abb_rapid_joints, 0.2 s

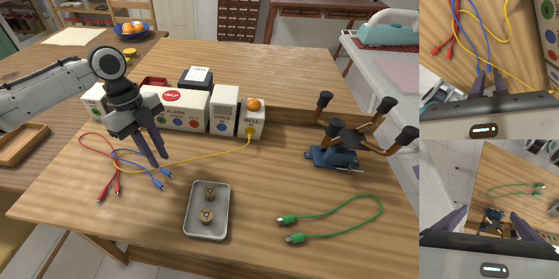R joints 54 83 -29 123 92 -96 26, 407 -368 210, 34 7 -94, -21 98 0, 128. L joints 65 49 -63 97 91 -94 -70, 447 206 57, -13 -27 -96, 90 -43 0, 25. Torso joints 317. Base. Head 10 47. Camera 148 14 486, 67 12 -73, 18 -98 0
T_ROB_R: MoveAbsJ [54.3,82.7,-28.5,123.1,91.5,-96.1,25.9], vmax, fine, tool0;
T_ROB_R: g_MoveTo 128.0;
T_ROB_L: MoveAbsJ [65.2,49.0,-62.8,97.3,91.3,-94.1,-70.1], vmax, fine, tool0;
T_ROB_L: g_MoveTo 25.0;
Set_torso [317.4];
Set_base [0.0,0.0,0.0];
Set_head [10.1,47.1];

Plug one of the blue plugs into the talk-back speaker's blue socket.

T_ROB_L: MoveAbsJ [63.4,48.3,-63.6,99.2,89.5,-91.9,-67.8], vmax, fine, tool0;
